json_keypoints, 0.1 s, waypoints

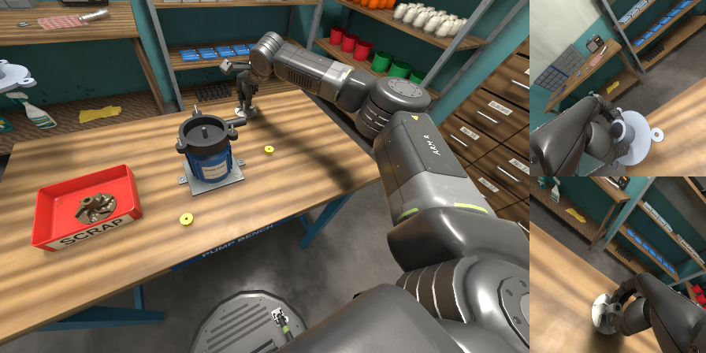R 716 -264 856, 1 0 -100, 100 0 1, 15, tips 16 31 124, 23 61 125, 6 62 126, -10 40 63, -21 40 57. L 685 250 1062, 0 0 -100, -100 0 0, 32, tips 16 -23 124, 24 -70 125, 6 -70 125, -11 -43 56, -22 -41 51. Base. Camera 156 -36 1244, 51 -32 -80, -43 -90 8
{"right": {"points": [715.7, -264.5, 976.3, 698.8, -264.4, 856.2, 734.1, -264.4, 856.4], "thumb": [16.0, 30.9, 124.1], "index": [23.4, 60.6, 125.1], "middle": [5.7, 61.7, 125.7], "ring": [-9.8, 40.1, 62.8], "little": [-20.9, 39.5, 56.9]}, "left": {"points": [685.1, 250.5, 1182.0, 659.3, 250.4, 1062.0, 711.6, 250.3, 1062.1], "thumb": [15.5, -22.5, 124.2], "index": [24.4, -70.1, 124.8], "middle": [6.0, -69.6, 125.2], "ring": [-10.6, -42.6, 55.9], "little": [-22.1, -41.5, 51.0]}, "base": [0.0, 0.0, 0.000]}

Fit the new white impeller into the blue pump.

{"right": {"points": [705.9, -254.6, 1018.3, 695.0, -254.9, 898.3, 716.2, -255.0, 898.2], "thumb": [15.8, 39.5, 121.9], "index": [23.4, 55.6, 124.2], "middle": [5.9, 55.5, 123.7], "ring": [-9.8, 40.3, 60.6], "little": [-20.9, 39.6, 54.9]}, "left": {"points": [685.8, 250.8, 1182.3, 666.5, 251.0, 1062.3, 704.3, 251.3, 1062.2], "thumb": [17.6, -42.6, 119.2], "index": [22.5, -59.1, 122.3], "middle": [5.8, -61.5, 122.1], "ring": [-9.8, -42.1, 56.4], "little": [-21.5, -41.5, 51.7]}, "base": [-0.1, -0.2, -0.001]}
